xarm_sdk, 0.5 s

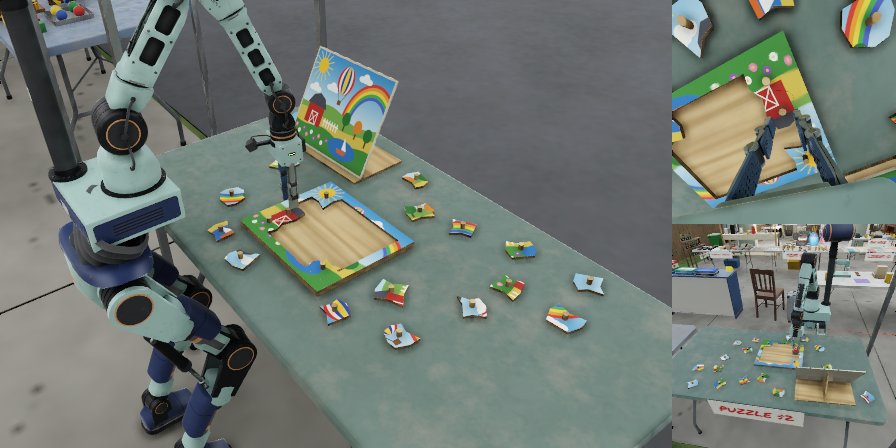R 389 -94 70, 1 0 -100, 18 98 0, 34. Base. Camera -321 -1324 1019, 46 66 -59, 81 -59 -3
arm.set_servo_cartesian([389.2, -94.4, 70.2, 180.0, 0.8, 169.7])
arm.set_gripper_position(211)
base.move(0.0, 0.0, 0.0)

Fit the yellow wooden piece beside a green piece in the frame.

arm.set_servo_cartesian([519.0, -120.0, 90.6, 180.1, 6.4, 169.7])
base.move(0.0, -0.2, 0.0)
